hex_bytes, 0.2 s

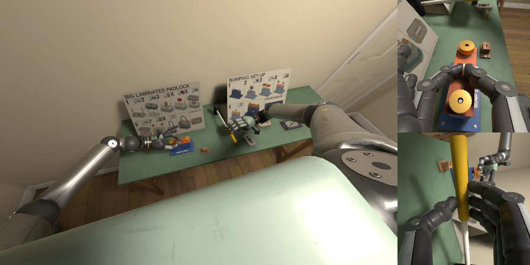R 187 659 412, -91 17 -37, -21 -98 7, 12, tips 0 -17 145, 23 13 146, 0 13 146, -23 13 147. L -114 647 343, 86 41 30, 31 4 -95, 0, tips 0 7 144, 23 -77 145, 0 -6 146, -23 -78 145. Base. Head -16 58. Camera 1600, 0 85 52, 100 0 0

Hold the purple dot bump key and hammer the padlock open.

7C176186B9E17D97E0FFF8008008008008008008008008008008008008018067FE800800800FFF800800800800800800800800800800800800800800800800800
